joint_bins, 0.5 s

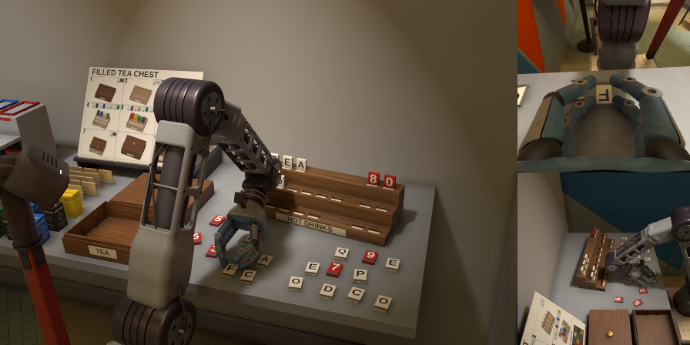R joints 8 21 119 -6 100 -94, 555 -61 808, -87 2 -50, 3 100 0, 17, tips 18 -17 146, 18 16 146, -18 21 147, -18 -20 147. Torso joints 135. Base. Camera -333 -499 1510, 83 34 -44, 35 -94 -6

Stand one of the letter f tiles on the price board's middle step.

129 87 125 129 112 129 33 128 128 128 128 128 128 128 128 128 128 128 128 128 128 128 128
